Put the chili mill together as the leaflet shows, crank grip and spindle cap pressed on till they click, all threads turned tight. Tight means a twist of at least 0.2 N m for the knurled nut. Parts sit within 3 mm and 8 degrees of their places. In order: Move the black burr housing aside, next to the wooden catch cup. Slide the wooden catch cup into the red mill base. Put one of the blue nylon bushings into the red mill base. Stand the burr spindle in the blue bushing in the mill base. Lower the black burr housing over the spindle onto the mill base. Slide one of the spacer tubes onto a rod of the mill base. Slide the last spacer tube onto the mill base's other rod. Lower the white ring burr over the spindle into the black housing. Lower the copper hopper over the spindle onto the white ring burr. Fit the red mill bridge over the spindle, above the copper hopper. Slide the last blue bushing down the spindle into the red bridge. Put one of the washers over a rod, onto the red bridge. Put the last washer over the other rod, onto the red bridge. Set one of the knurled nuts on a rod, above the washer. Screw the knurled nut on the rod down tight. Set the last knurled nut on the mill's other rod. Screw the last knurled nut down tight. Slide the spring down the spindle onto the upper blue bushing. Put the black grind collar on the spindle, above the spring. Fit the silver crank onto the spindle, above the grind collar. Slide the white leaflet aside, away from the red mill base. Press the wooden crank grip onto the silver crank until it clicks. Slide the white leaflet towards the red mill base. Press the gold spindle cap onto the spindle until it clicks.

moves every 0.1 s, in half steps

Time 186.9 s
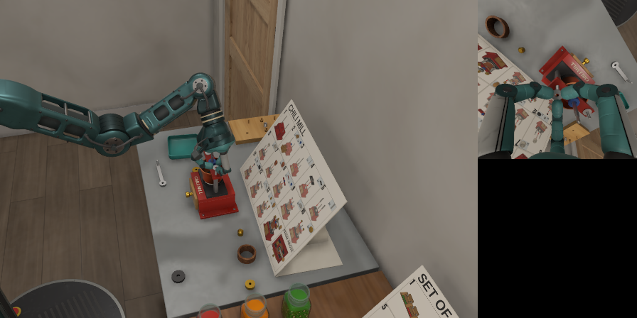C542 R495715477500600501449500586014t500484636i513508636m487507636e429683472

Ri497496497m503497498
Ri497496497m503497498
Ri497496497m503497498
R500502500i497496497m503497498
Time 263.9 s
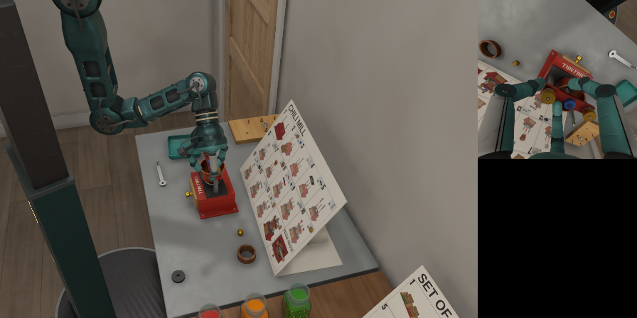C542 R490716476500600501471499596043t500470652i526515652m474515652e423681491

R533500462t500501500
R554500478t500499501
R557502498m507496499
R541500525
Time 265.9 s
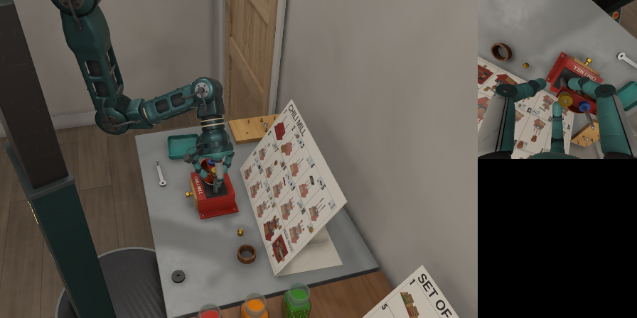C542 R495716471500600500472500596043t500470652i526515653m474515652e429680491

R540500532m502499500
R521500545m498501501
R496498553m497502501
R473500547i492495497
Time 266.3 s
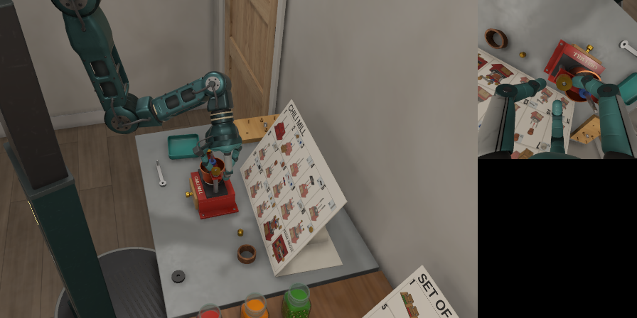C542 R499715479500600500471500596045t500470652i529517653m475514652e433680492

R455500521i496498498
R449500494i499500500
R451502467
R468502454t500510498
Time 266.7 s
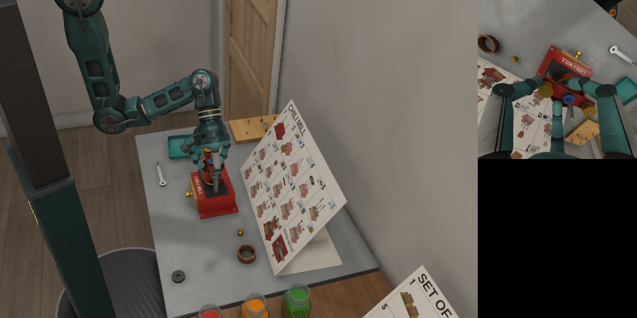C542 R491716479500600500471500596045t500467653i526515652m474515652e424681492

R501500452
R532500460t500501500
R554500478t500499500
R558502500m507496498
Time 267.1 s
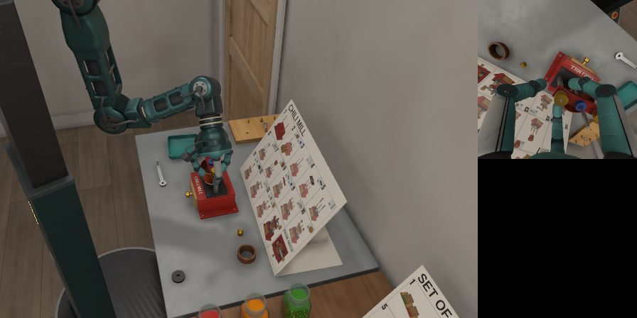C542 R495716472500600500471500596045t500471652i526515653m471517653e428680491

R541500525m503498499
R518498547
R494498558i493496498
R473500548i491495497
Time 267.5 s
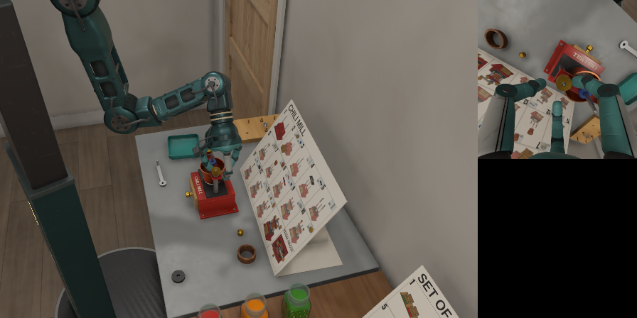C542 R499715479500600500471500596045t500470652i529517653m474515652e433680492

R456502521i496498499
R452500490i499500500
R451502465i501501501m500500501
R465502453t500509498
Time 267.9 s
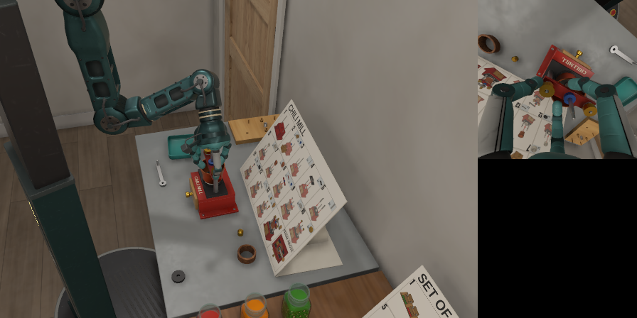C542 R491716479500600500471500596045t500467653i526515652m474515652e424681492

R500498455
R533500462t500501500
R554500478t500499501m505497498
R557502498m507496498
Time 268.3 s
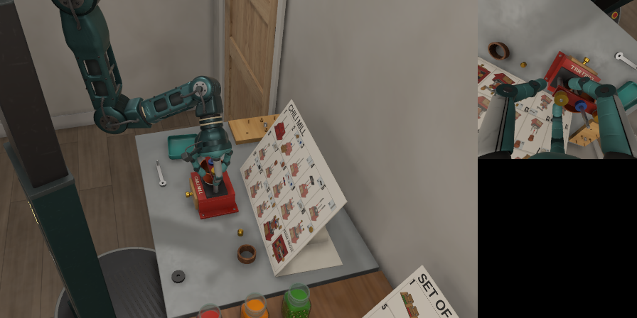C542 R495716472500600500471500596045t500470652i526515653m471516653e428680491

R541500525t500499500
R518498549m501500500
R494498558i493496498
R473500548i491495497
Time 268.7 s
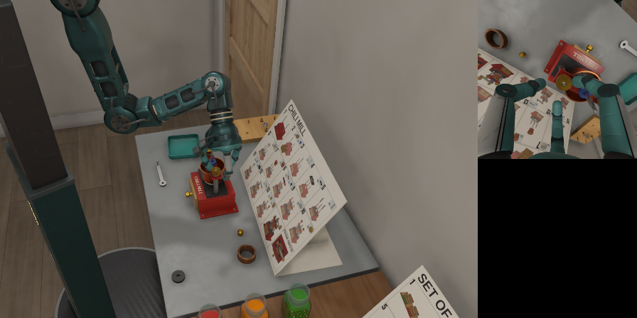C542 R499715479500600500471500596046t500469652i529517653m474515653e433680492

R456502521i496498499
R450500491i499500500
R451502465t500506499
R468502454t500509498
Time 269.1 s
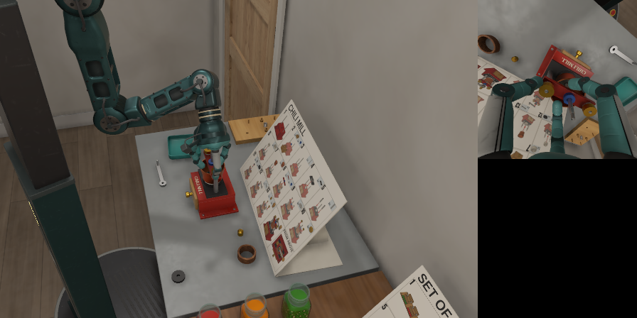C542 R491716479500600500471500596045t500467653i526515652m474515653e424681492

R502498454
R533500462t500501500
R554500478t500499500
R557502498m507496498
